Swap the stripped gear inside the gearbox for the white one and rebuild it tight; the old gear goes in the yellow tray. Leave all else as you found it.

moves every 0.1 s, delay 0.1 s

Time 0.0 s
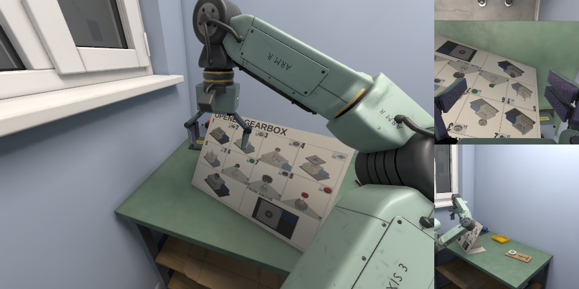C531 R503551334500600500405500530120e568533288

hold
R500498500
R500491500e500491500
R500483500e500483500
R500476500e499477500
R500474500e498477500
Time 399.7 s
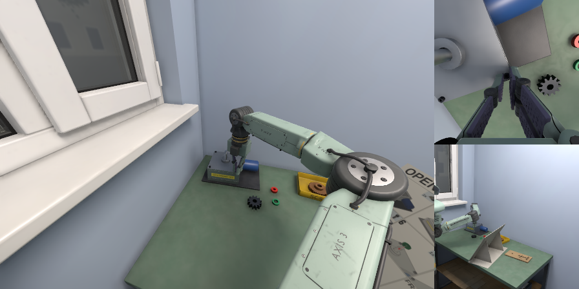C531 R525610380500600500576500435009e570554302

R498500502500562500500e498502504
R499500503500562500500
R500500503500559500507e499503503
R500500502500538500500
R500500501500517501500
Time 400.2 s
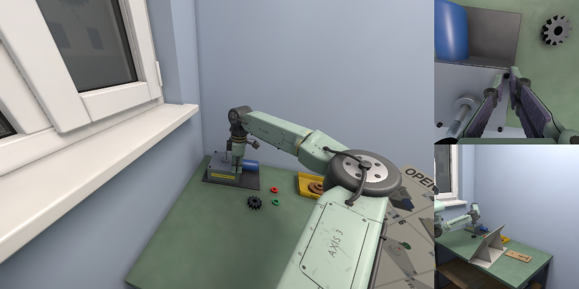C531 R524611381500600500481500402012e569554303

R500500500500504500500
hold
hold
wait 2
R500493500
R500486501500497500510
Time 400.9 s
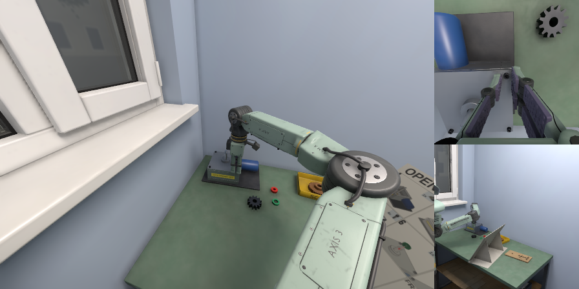C531 R524611381500600500474500403016e569554303

R501485504500486500500
R502490507500473500500
R503493510500459500500
R503494511501449500500
R503495512501446499500
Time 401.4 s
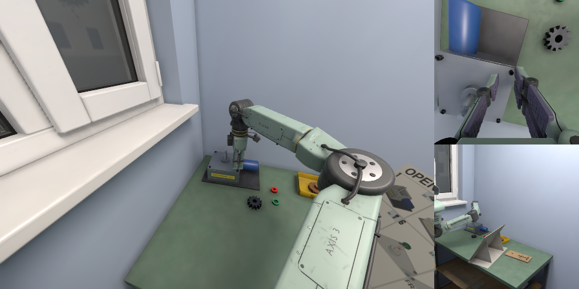C531 R525605384500600500510500401026e567554305

R503496513501445499500
R503496513500443499500
R503497513500444499500
R503497513501443499500
R503497514501443499500
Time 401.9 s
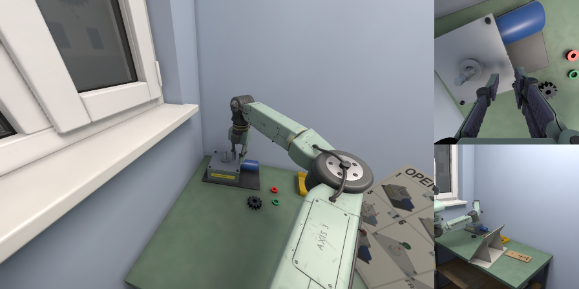C531 R527602390501600501589500454026e564558310

R504498513501444498500
R504499514500443498500
R503499513500444498500
R503499514501443498500
R503500513501445498500
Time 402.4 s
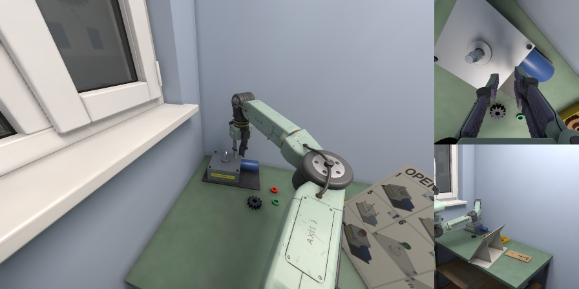C531 R528601397501600502590498543026e560561314

R504500513500445498500
R503500514500444498500
R503501514500444498500
R503501513500444498500
R504502513500443497500
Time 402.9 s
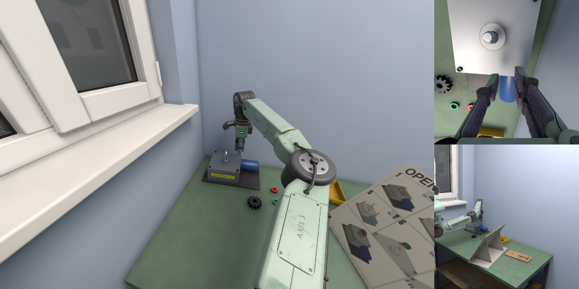C531 R530601405501600504503496600026e555563318

R504502513501443497500
R503503513501444497500
R503504512500447497500
R503505511500451497500
R502507509500461498500
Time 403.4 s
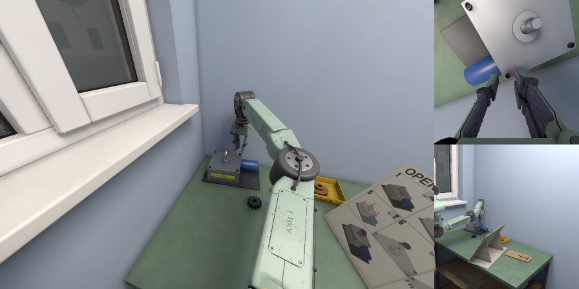C531 R532603411501600505417498556026e549564322

R502508507500473498500
R501506504500484499500
hold
hold
hold
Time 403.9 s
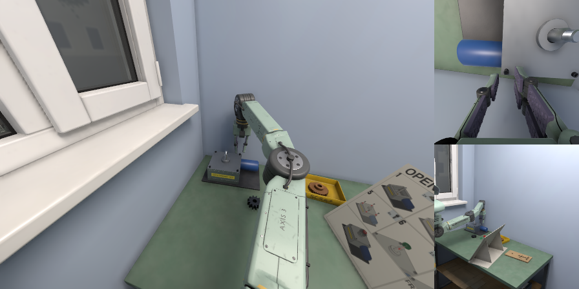C531 R533606414501600505401500516026e546565324

R500504500501500499492
R500508500
R500509500
R500508501
hold
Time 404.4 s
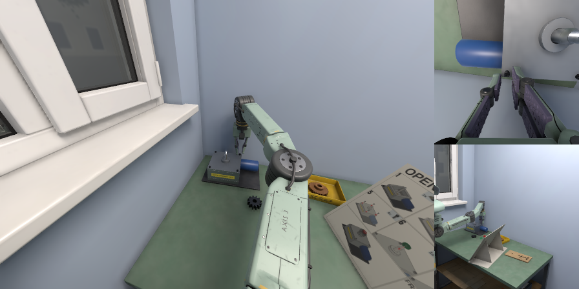C531 R533608414502600506401501516018e547566324

R500502500
hold
R500500499500500500489
R500500500
hold
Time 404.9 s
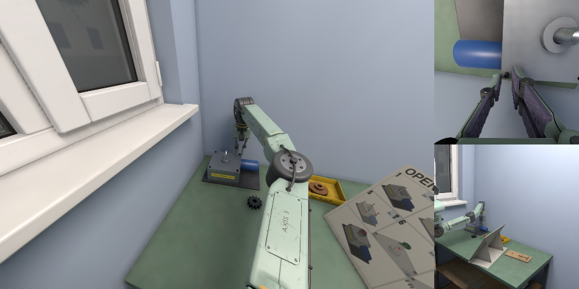C531 R533609414502600506401501516018e548567323

hold
hold
hold
hold
hold
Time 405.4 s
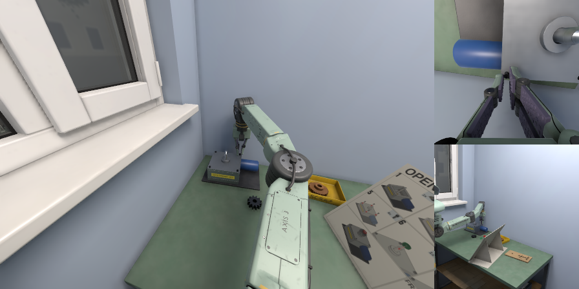C531 R533609414502600506401501516009e548567324

R501500499500522501500
R502500499501544502500
R503500499501554503500
R502500498501555503500
R502501498501554503500
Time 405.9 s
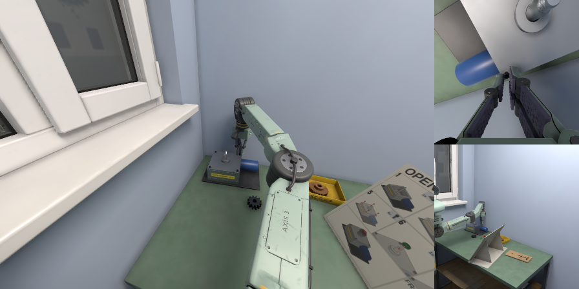C531 R534609414502600506427498569008e548567323

R501501497501554503500e504504499
R501501497501555503500
R500501497501554503500
R500501497501555503500
R499501497501554503500
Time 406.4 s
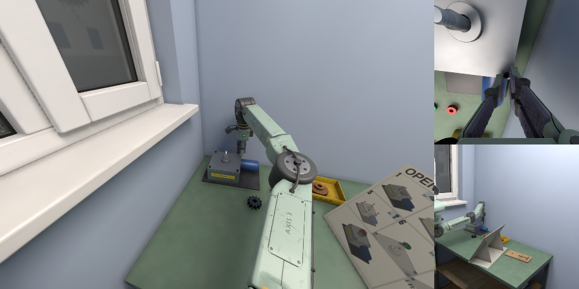C531 R534609412502600505516494599008e550567323

R498501497501555503500
R498501498501551503508
R499501499501533502500
R499501499500514501500
hold
